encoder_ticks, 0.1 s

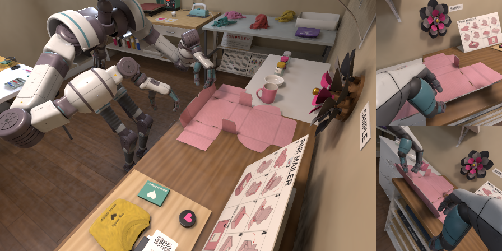R joints 72 65 -50 142 46 -75 50, 550 -176 113, 7 2 -100, 93 35 8, 80, tips 22 8 153, 30 108 155, 6 108 154. L joints 55 31 -24 131 36 -94 52, 626 84 115, 0 -34 -94, -100 3 -1, 27, tips 21 -34 153, 30 -81 155, 6 -82 154. Torso joints 435. Base. Camera 1052 -806 698, -38 64 -67, 88 47 -6
2863,2790,1483,3667,2569,1200,2612,80,22,8,153,30,108,155,6,108,154,2675,2401,1770,3543,2461,973,2641,27,21,-34,153,30,-81,155,6,-82,154,435,0,0,2048

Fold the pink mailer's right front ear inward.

2863,2790,1483,3667,2569,1200,2612,80,22,7,153,30,108,155,6,109,154,2671,2401,1768,3543,2457,977,2641,28,22,-34,153,30,-82,155,6,-81,154,435,0,0,2048
